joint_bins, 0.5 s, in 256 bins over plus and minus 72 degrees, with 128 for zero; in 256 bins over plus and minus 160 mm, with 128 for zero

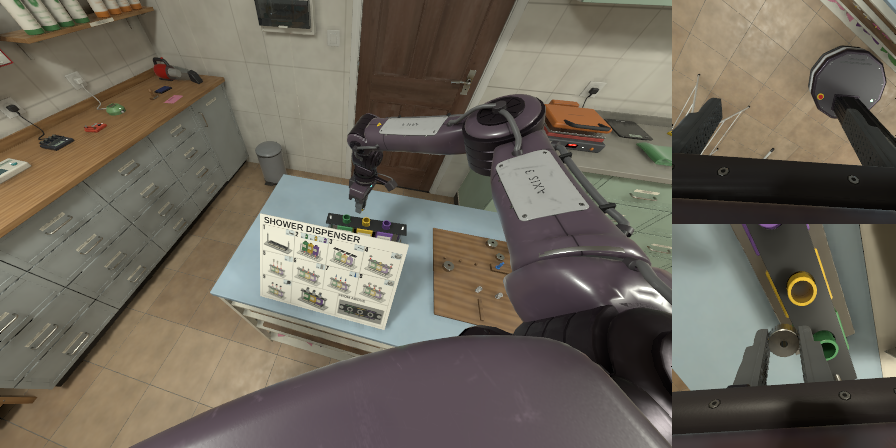R joints 97 28 -125 62 -64 19 -95, 603 -262 179, 0 0 -100, -67 74 0, 25. L joints 17 137 -18 112 -75 43 103, 326 485 457, 0 0 -100, 0 -100 0, 110. Torso joints 910. Base. Head -17 52. Camera 128 -21 754, 59 -19 -79, -30 -95 0

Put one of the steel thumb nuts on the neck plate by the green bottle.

129 108 120 117 133 139 61 0 128 129 129 127 127 129 127 255 125 128 128 128 128 128
